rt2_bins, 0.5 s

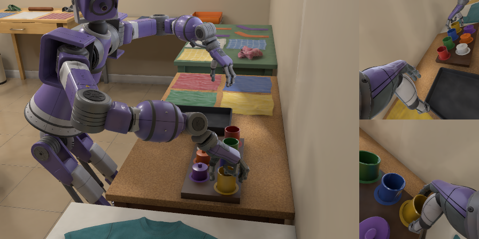R 578 -303 864, 0 0 -100, 99 13 0, 73, tips 15 3 124, 24 91 125, 7 91 125, -10 40 64. L 519 237 983, 0 0 -100, -82 58 0, 72, tips 15 -3 124, 24 -90 126, 6 -90 126, -10 -40 66. Base. Camera 613 -1281 1541, -16 88 -44, 99 17 -2

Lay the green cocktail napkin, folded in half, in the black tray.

0 128 128 144 128 128 128 62 128 128 128 128 128 128 128 128 128 128 128 129 128 128 128 128 128 128 63 128 128 128 128 128 128 128 128 128 128 128 128 128 128 128
